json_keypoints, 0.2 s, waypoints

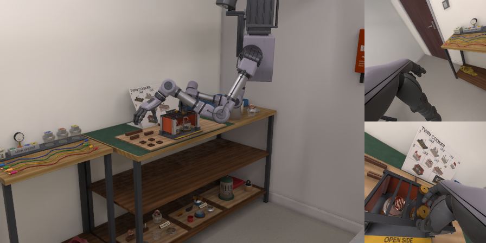R 495 -338 185, 0 0 -100, 58 -82 0, 42, tips 14 18 124, 23 76 125, 5 75 125, -11 41 64, -27 38 57. L 578 428 327, 12 -3 -99, -83 -55 -9, 96, tips 15 12 123, 26 -105 124, 5 -106 125, -16 -106 122, -40 -102 103. Base. Camera 76 2350 897, 15 -95 -28, -99 -16 0
{"right": {"points": [495.2, -337.3, 304.8, 477.4, -312.0, 184.8, 513.4, -363.0, 184.9], "thumb": [14.3, 18.0, 124.0], "index": [23.1, 75.7, 125.1], "middle": [5.0, 75.1, 125.2], "ring": [-11.4, 40.9, 63.7], "little": [-27.2, 38.2, 57.4]}, "left": {"points": [563.6, 431.0, 446.3, 529.9, 395.9, 322.2, 626.2, 459.8, 332.2], "thumb": [15.1, 12.0, 123.1], "index": [25.9, -105.4, 124.4], "middle": [5.0, -106.2, 125.3], "ring": [-16.1, -106.3, 121.7], "little": [-39.7, -102.0, 103.2]}, "base": [0.0, 0.0, 0.000]}

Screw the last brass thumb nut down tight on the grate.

{"right": {"points": [495.2, -337.4, 314.8, 473.4, -306.4, 194.7, 517.4, -368.7, 194.9], "thumb": [15.3, 10.0, 124.0], "index": [24.1, 83.7, 125.1], "middle": [5.0, 83.1, 125.2], "ring": [-11.6, 40.8, 65.5], "little": [-27.3, 37.6, 59.0]}, "left": {"points": [563.7, 431.0, 445.9, 530.0, 396.0, 321.8, 626.3, 459.9, 331.8], "thumb": [15.0, 11.9, 123.1]}, "base": [-0.3, 0.2, 0.000]}
